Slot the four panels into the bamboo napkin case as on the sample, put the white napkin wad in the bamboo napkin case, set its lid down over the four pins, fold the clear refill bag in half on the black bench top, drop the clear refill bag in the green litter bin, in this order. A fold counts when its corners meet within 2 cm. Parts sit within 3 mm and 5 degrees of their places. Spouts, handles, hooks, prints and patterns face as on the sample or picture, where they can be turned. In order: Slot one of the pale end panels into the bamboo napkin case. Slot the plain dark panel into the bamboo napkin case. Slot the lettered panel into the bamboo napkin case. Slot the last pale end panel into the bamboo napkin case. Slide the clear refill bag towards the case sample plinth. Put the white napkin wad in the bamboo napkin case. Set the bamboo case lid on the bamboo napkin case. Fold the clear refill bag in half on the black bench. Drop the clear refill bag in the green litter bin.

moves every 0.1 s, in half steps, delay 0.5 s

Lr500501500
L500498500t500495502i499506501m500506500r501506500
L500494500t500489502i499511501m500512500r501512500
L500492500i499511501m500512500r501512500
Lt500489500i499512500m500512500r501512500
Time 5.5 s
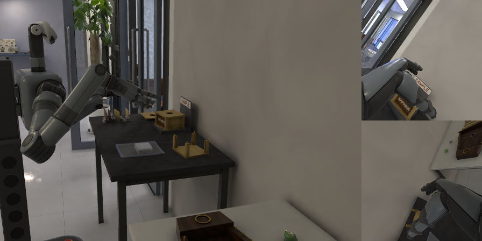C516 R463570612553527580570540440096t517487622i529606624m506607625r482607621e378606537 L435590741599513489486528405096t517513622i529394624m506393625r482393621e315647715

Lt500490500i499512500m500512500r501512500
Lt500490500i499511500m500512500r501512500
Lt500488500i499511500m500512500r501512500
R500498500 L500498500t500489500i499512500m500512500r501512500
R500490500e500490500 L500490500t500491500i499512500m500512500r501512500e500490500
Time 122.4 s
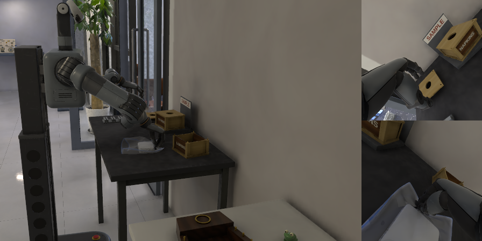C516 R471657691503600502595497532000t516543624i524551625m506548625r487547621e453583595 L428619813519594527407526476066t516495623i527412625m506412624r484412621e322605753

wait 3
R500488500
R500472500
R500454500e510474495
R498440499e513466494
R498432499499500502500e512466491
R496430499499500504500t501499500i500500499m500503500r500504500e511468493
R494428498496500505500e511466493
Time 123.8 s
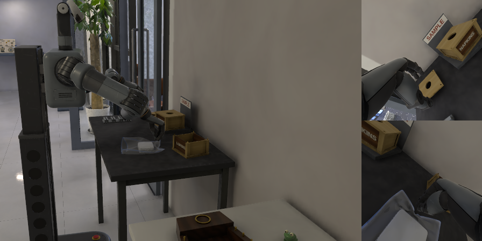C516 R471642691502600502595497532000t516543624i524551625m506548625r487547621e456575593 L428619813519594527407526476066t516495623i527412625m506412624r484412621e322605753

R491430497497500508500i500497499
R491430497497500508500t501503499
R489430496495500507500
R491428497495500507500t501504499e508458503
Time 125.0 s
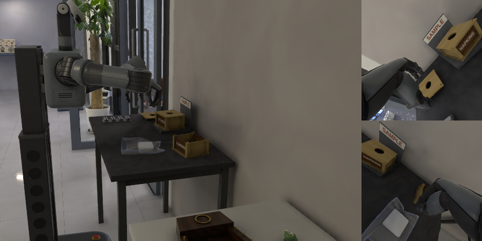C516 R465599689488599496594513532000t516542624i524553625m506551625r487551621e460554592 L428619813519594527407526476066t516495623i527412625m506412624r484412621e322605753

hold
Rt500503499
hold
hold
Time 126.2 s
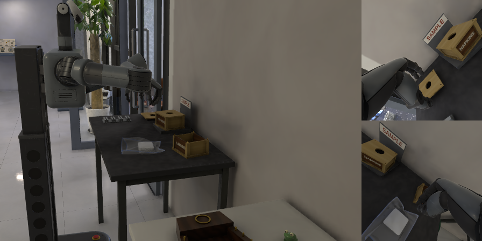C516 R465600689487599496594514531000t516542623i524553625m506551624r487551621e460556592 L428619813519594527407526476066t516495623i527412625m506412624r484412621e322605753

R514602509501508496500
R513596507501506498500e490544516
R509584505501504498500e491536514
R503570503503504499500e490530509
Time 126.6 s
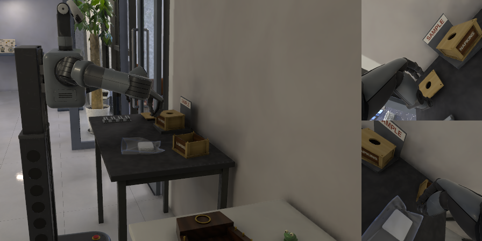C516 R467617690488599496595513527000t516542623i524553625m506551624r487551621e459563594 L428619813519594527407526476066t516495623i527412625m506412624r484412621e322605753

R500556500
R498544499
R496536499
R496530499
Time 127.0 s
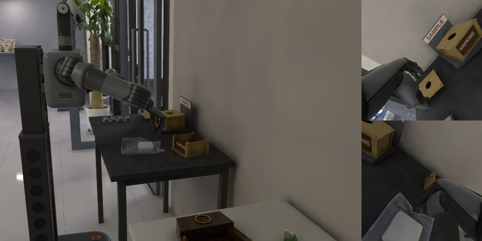C516 R471641692489599497597511521000t516542623i524553625m506551624r487551621e457575598 L428619813519594527407526476066t516495623i527412625m506412624r484412621e322605753

R500518500
R500508500t501508497i499492498m500494499r500496500
Rt501514495i499489497m500493498
Rt502517494i499487496m500492498
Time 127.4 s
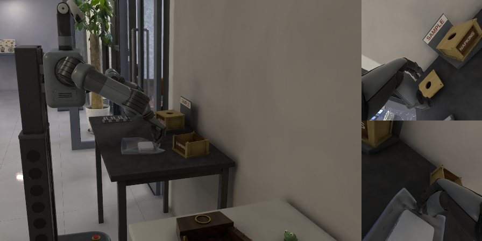C516 R471653692489599498597511520000t516542623i524553625m506551624r487551621e455580600 L428619813519594527407526476066t516495623i527412625m506412624r484412621e322605753

Rm500494497
R498500499t502514495i499491497m500497498r500502500
R496498499501500498500t501500499i500505501m500510502r499507500
R494498498t501484500i502518500m500517500r498524502
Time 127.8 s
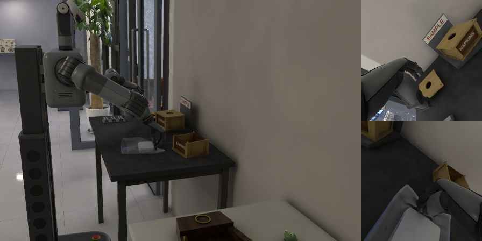C516 R470656692489599498597511520000t516542623i524552625m506549625r487550621e454582600 L428619813519594527407526476066t516495623i527412625m506412624r484412621e322605753

R492500499501500498500t502482501i502522500m500522500r498524500
R492500499t501481500m500516499r498518500
R494500500499500497500t500488500m500510499r499507498
R496500499r500502499
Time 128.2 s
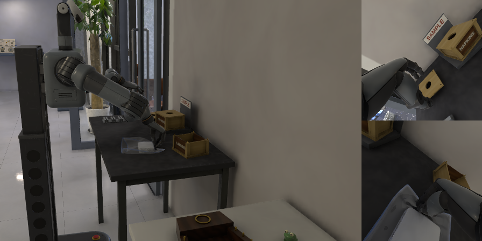C516 R470656692490599498597511520000t516542624i524550625m506549625r487548621e454582600 L428619813519594527407526476066t516495623i527412625m506412624r484412621e322605753

R494500498501500498500
R494500498501500498500t500499500
R494498498501500498500
R494498500501500498500
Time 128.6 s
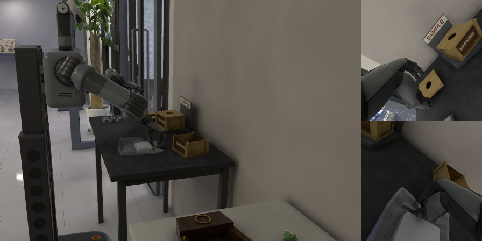C516 R469656692491600499598509520030t517524624i526571625m506570625r485573622e454582600 L428619813519594527407526476066t516495623i527412625m506412624r484412621e322605753

R494500500501500498500
R492500499501500498500
R492500497501500498500
hold
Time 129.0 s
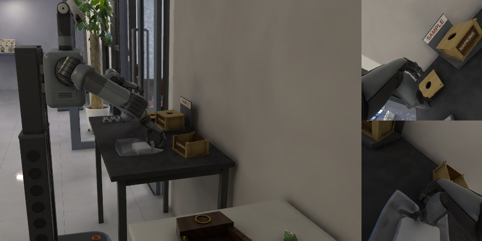C516 R468656692493600499598507520036t517520624i526573625m506573624r485573621e454583599 L428619813519594527407526476066t516495623i527412625m506412624r484412621e322605753

hold
hold
hold
R498504499
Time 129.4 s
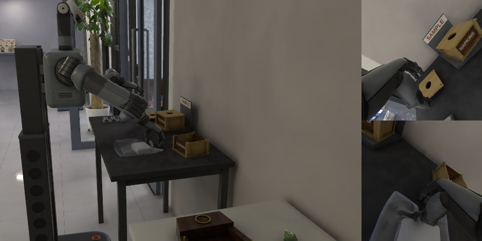C516 R466656692494600499598506520036t517520624i526573625m506573624r485573621e453583599 L428619813519594527407526476066t516495623i527412625m506412624r484412621e322605753

R498506499
hold
hold
R500500500
hold
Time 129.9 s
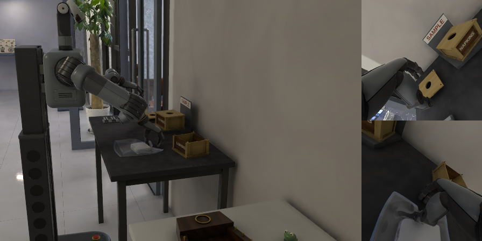C516 R466656691494600499598506520036t517520624i526573625m506573624r485573621e453583599 L428619813519594527407526476066t516495623i527412625m506412624r484412621e322605753

hold
R500502500e503494503
R500504500
R500506500
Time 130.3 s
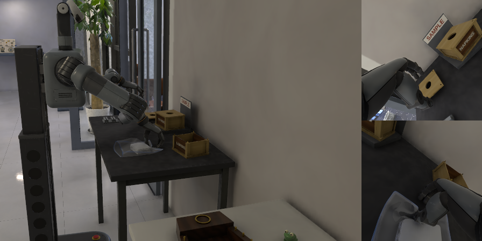C516 R466657691494600499598506520036t517520624i526573625m506573624r485573621e453584599 L428619813519594527407526476066t516495623i527412625m506412624r484412621e322605753

Ri500501500
hold
Ri500502500
hold
hold
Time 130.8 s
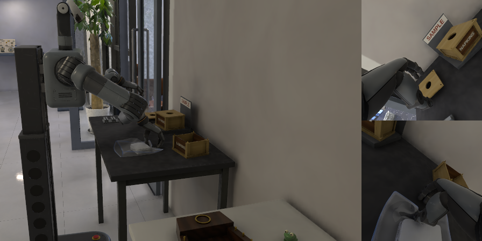C516 R466657691495600499598505520036t517520624i526572625m506573624r485573621e454583599 L428619813519594527407526476066t516495623i527412625m506412624r484412621e322605753

R496502499t500502500i500500501m500499500r500499500
R496500499t500503499i500499500m500499500r501494500
R496500499t501509498i500495499m500498499
R494502498t501512498i499493499m500497500
R494500498t501515497i499492498m500496499r500498500
R496500499t500509498i500495499r500498500
R496500499t500509498i500494499m500495499r500497500
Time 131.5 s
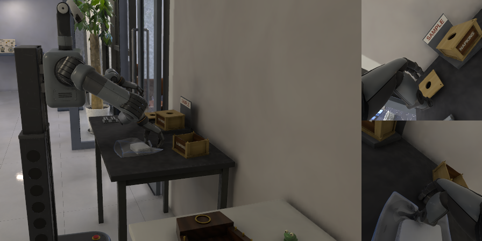C516 R466657691495600499598505520035t517521624i526573625m506573624r485573621e453583599 L428619813519594527407526476066t516495623i527412625m506412624r484412621e322605753

R496500501t500507498i500495499r500497500
R496500501t499493504i500501502m500498502r500496500
R496500499t499493504i500501502m500498502r500495500
R494500498t499494503i500501502m500497501
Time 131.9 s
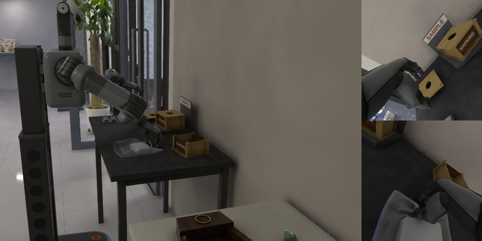C516 R465657691495600499598506520014t518536621i525564623m506569623r486567621e453583599 L428619813519594527407526476066t516495623i527412625m506412624r484412621e322605753

R494500498t500502501i500496500m500495500r500495500
Ri500495500m500495500
R496500499t500504500i499495500m500495500r500495500
R496500501t500505500i500495500m500495500r500495500
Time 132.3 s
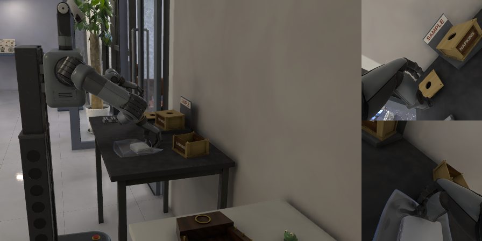C516 R464657691495600499598506520013t517534623i525563624m506565625r486562621e453584599 L428619813519594527407526476066t516495623i527412625m506412624r484412621e322605753

R496500501t500505500i499494500m500495500r500495500
R496500499t500505500i499494500m500495500r500495500
Rt500505500i499494500m500495500r500495500
Rt500506500i499493499m500494500r500495500
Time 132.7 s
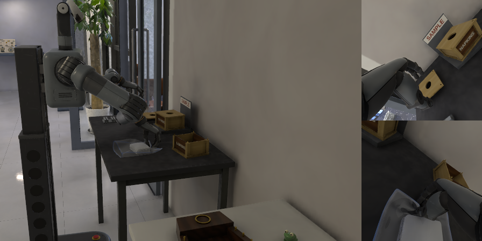C516 R463657691494600499598506520007t517536624i525559625m506560625r486557621e453584599 L428619813519594527407526476066t516495623i527412625m506412624r484412621e322605753

Rt500506499m500494499
Rt501507498m500498499
Rt502515495i499492497m500497498r500499500
Rt503522492i499489495m500495497
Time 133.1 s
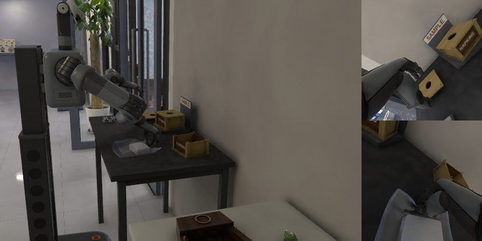C516 R462657691494600499598506520000t517540624i524554626m506554625r487552621e453584599 L428619813519594527407526476066t516495623i527412625m506412624r484412621e322605753

Rt504524491i499488495m500494497
hold
hold
R502494501
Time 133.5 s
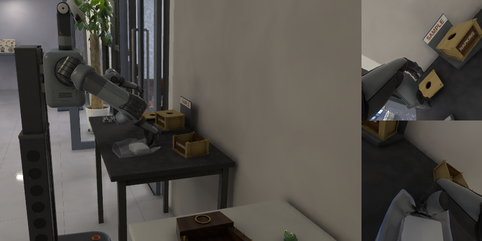C516 R462657690494600499598506520000t515541625i524549625m506551625r487548621e453584599 L428619813519594527407526476066t516495623i527412625m506412624r484412621e322605753

R502486501
R504478501
R504476499
R503478499
R502484501t503500500i500503501m500501500r500504500
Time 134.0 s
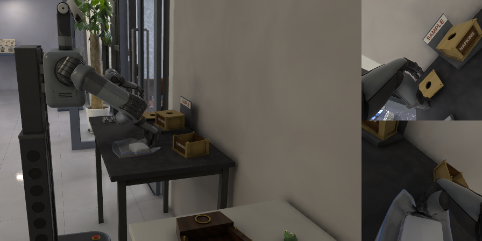C516 R462657690494600499598506520000t514542624i524548624m506551625r487548621e453584599 L428619813519594527407526476066t516495623i527412625m506412624r484412621e322605753

R502490501
Rt503500499
R500500500t502502499i500501500m500499500
hold
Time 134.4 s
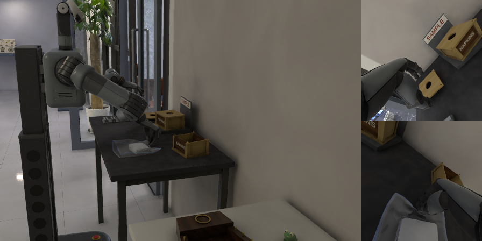C516 R463652691494600499598506520000t514543624i524548624m506551625r487548621e454582598 L428619813519594527407526476066t516495623i527412625m506412624r484412621e322605753

hold
hold
Rt501502499i500503500
hold
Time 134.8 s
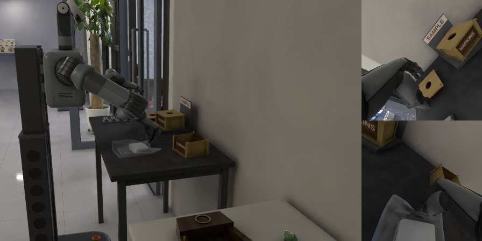C516 R463651691494600499598506520000t515540624i524550625m506552625r487552621e454582598 L428619813519594527407526476066t516495623i527412625m506412624r484412621e322605753

hold
Rt501503499
Ri500503500
Ri500503500
Ri500503500
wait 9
Ri500504500
Ri500504500
Ri500504500
Ri500504500
Ri500504500
Ri500504500
Ri500504500
Ri500504500
Ri500504500
Rt501502499i500504500
Ri500504500
Ri500504500
Rt501504499i500503500
Ri500503500m500499499
Ri500503500
Ri500503500
Ri500503500
Ri500503500
Ri500503500
Ri500503500
Ri500503500
Ri500504500
Ri500504500
Ri500504500
Ri500504500
Ri500504500
Rt501503499i500504500
Ri500503500
Ri500503500
Ri500503500
hold
Ri500504500
Ri501506501
Rt501500499i501507501m500502500r500502500
Rt501493499i501513501m500508500r499508500
Rt500487500i501513500m500510500r499513500
Rt500487500i501515499m500512500r499510500
Ri501510499m500509500r499508500
Rt501497500
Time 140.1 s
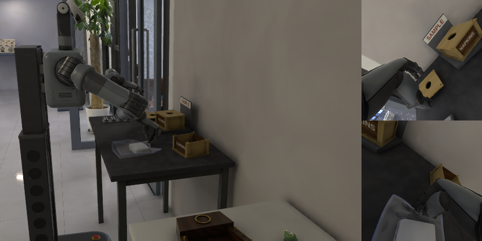C516 R463651691494600499598506520000t515539623i524550625m506551624r487552621e454582598 L428619813519594527407526476066t516495623i527412625m506412624r484412621e322605753

Ri500501500
hold
R501500498500496500500t501501500i500499500
R501498496500492500500e505488493
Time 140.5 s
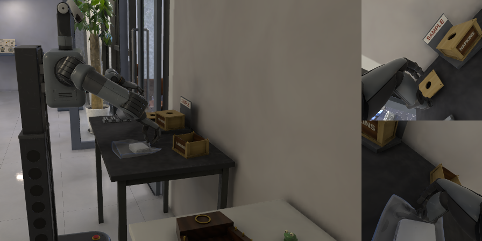C516 R463651691494600499598506520016t515529623i525562625m506560624r486563621e454582598 L428619813519594527407526476066t516495623i527412625m506412624r484412621e322605753

R502498494500488500500t501501501i500499500e506484489
R501498492500486500500
R501498492500486500500
R503498492501484498500
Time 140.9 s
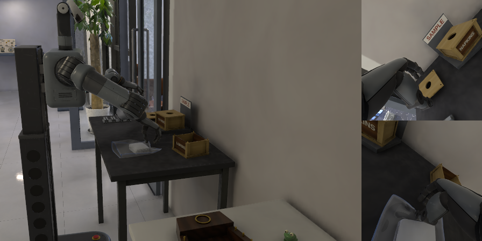C516 R463651691494600499598506521024t516526623i525567625m506566624r486566621e454582597 L428619813519594527407526476066t516495623i527412625m506412624r484412621e322605753

R503498492500484500500
R501498492500484500500
R500498494500484500500
R502498494500484500500
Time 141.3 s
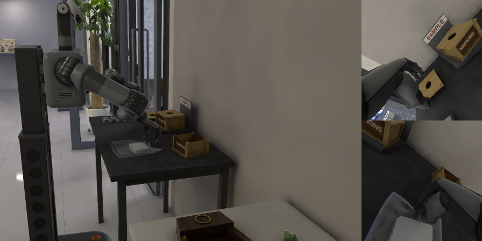C516 R463651689495600499595506529023t517527624i525566625m506566624r486566621e455579595 L428619813519594527407526476066t516495623i527412625m506412624r484412621e322605753

R503498492500486500500
R501500492500486500500
R500508494500488500500
R501518496500492500500
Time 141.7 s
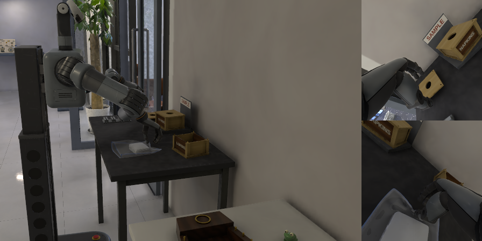C516 R464650688495600498591505542022t517527624i525566625m506566624r486566621e455576591 L428619813519594527407526476066t516495623i527412625m506412624r484412621e322605753

R501526498e499504502
R500526500
R500522500
R500518500
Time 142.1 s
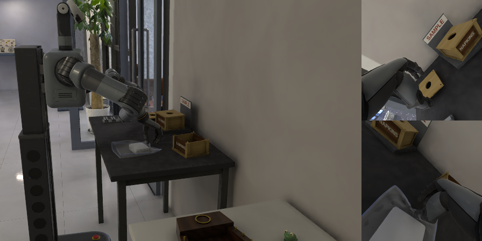C516 R464651686496600498586505551022t517527624i525566625m506566624r486566621e454574588 L428619813519594527407526476066t516495623i527412625m506412624r484412621e322605753

R500510500
hold
hold
hold
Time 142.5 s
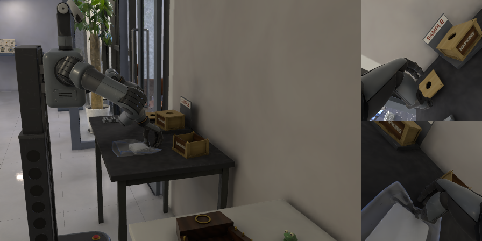C516 R464655686496600497585505552022t517527624i525566625m506566624r486566621e454575589 L428619813519594527407526476066t516495623i527412625m506412624r484412621e322605753

Rt500501499
Rt500505500i500496500m500498501r500496500
R499502497t500506500i500495500m500496501r500495500
R497502497t500504500i500495500m500495500r500495500
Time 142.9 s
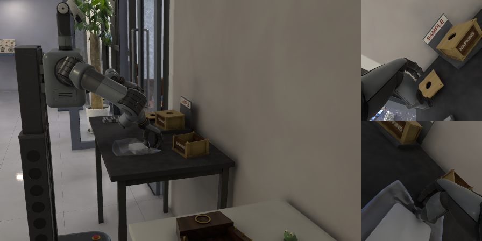C516 R464657686496600498585505552022t517527624i525566625m506566624r486566621e454577589 L428619813519594527407526476066t516495623i527412625m506412624r484412621e322605753

Rt500505500i499495500m500494500r500495500
R497500497t500505500i499495500m500494500r500495500
R497500497i499494500m500495500r500495500
R496502499t500505500i499494500m500494500r500495500
R496500499t500505500i499494500m500494500r500495500
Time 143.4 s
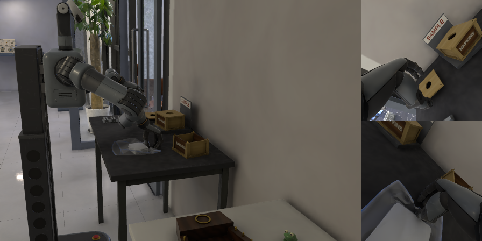C516 R464657686496600498585505552017t517531624i525564625m506564625r486564621e454577589 L428619813519594527407526476066t516495623i527412625m506412624r484412621e322605753

Rt500505500i499494500m500494500r500494500
R499502497t500506500i499493499m500494500r501494500
Rt500508499m500494499r500494500
Rt501508497m500497498
